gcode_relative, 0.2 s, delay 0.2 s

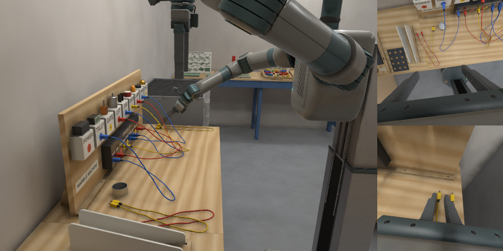R 727 -551 48, 71 -1 -71, -1 -100 0, 24. L 531 227 457, 0 0 -100, 0 -100 0, 128. Base. Camera 439 1114 583, 8 -95 -31, -100 -8 1

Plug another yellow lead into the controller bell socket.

T1 G91 G1 X6.0 Y0.6 Z-11.9
